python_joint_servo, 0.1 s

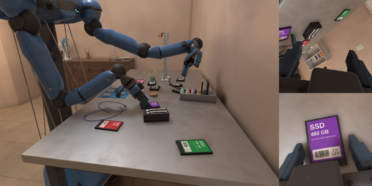R joints -31 8 112 0 -82 -1, 522 52 19, 52 32 -79, 52 -85 0, 86. L joints 15 60 43 60 -108 45, 709 196 181, 1 -85 -53, 67 -38 63, 86. Torso joints 557. Base. Camera 843 -685 349, -42 85 -32, 90 43 -3
right.servo_j([-0.544, 0.140, 1.958, 0.001, -1.438, -0.010])
right.gripper.move(0.086)
left.servo_j([0.265, 1.039, 0.743, 1.052, -1.894, 0.786])
left.gripper.move(0.086)
torso.move(0.557)
base.move(0.000, 0.000, 0.000)

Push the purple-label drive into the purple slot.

right.servo_j([-0.542, 0.138, 1.954, 0.005, -1.430, -0.010])
right.gripper.move(0.046)
left.servo_j([0.264, 1.042, 0.734, 1.050, -1.891, 0.782])
